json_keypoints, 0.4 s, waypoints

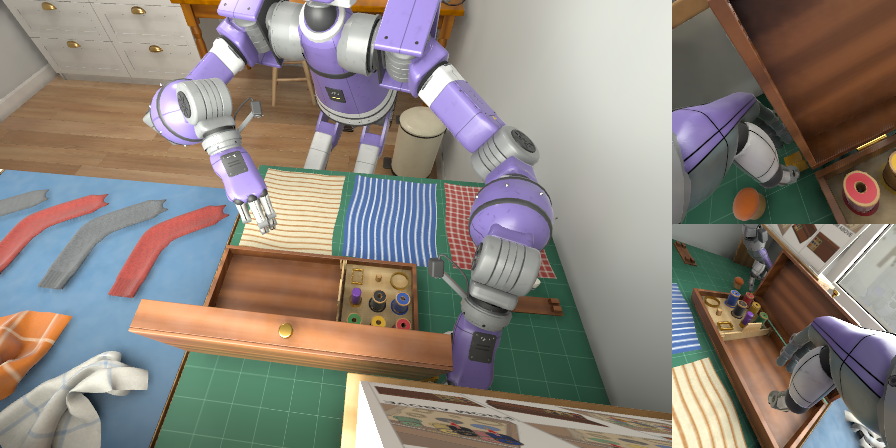R 532 45 903, 11 13 -99, 62 76 17, 35, tips 15 22 124, 23 72 126, 6 72 125, -10 40 66. L 656 426 814, 4 -17 -98, -97 -25 0, 32, tips 15 -24 125, 23 -70 126, 7 -71 125, -10 -41 66. Base. Camera 815 311 1379, -54 -22 -81, -37 93 0
{"right": {"points": [519.0, 29.5, 1021.6, 514.9, 23.8, 898.7, 549.4, 65.8, 907.9], "thumb": [15.2, 22.0, 124.1], "index": [23.5, 72.3, 125.8], "middle": [6.0, 71.9, 125.1], "ring": [-10.0, 40.2, 65.7]}, "left": {"points": [650.5, 446.2, 932.1, 630.6, 419.7, 813.9, 680.6, 432.6, 813.9], "thumb": [14.6, -23.6, 124.5], "index": [23.3, -69.8, 125.7], "middle": [6.7, -70.7, 125.3], "ring": [-9.8, -40.7, 66.0]}, "base": [0.0, 0.0, 0.000]}

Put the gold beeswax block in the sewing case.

{"right": {"points": [519.0, 29.4, 1021.5, 515.1, 23.8, 898.6, 549.3, 65.6, 907.8], "thumb": [15.1, 21.6, 124.0], "index": [23.9, 72.5, 125.8], "middle": [6.0, 71.3, 125.1], "ring": [-10.0, 40.4, 65.9]}, "left": {"points": [651.5, 444.0, 907.2, 631.7, 417.5, 789.0, 681.5, 430.4, 788.9], "thumb": [14.8, -23.7, 124.5], "middle": [6.7, -70.8, 125.2], "ring": [-9.8, -40.5, 65.2]}}
